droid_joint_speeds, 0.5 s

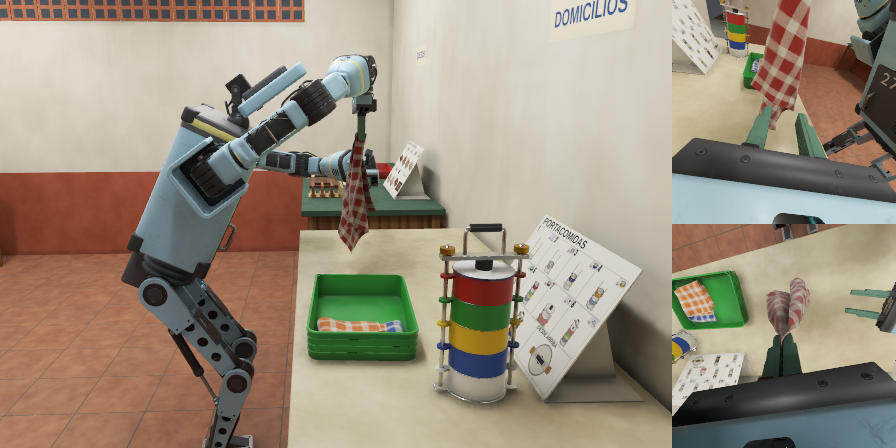R joints 151 11 -93 69 119 -113 -120, 491 -68 427, -2 -14 -99, -1 99 -14, 2. L joints 96 43 -69 88 145 -68 -78, 506 83 231, -27 -93 -27, -96 28 -2, 34. Torso joints 412. Base. Camera 269 -1713 580, 8 96 -25, 100 -9 0

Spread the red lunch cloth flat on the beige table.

[-0.05, 0.00, 0.09, -0.01, -0.06, -0.06, -0.66, 1.00, 0.09, -0.21, -0.02, -0.30, -0.01, -0.32, -0.08, 0.69, 0.000, 0.000, 0.000, 0.000]
